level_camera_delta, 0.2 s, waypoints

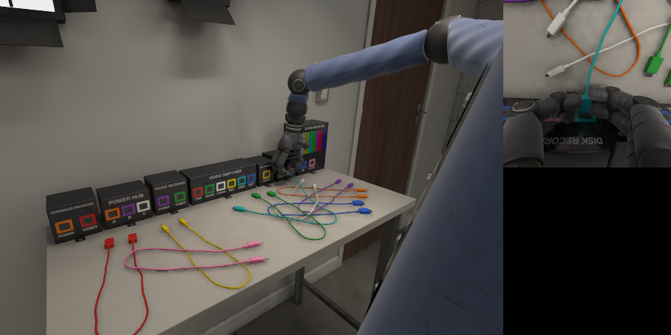R 140 381 1027, -10 99 4, -80 -6 -59, 8, tips 0 -18 158, 15 9 159, -15 15 160. Base. Camera 423, 0 33 95, 100 0 0

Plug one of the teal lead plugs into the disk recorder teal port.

R498500502500500500492t500513492i500490495m500489494 B500500500
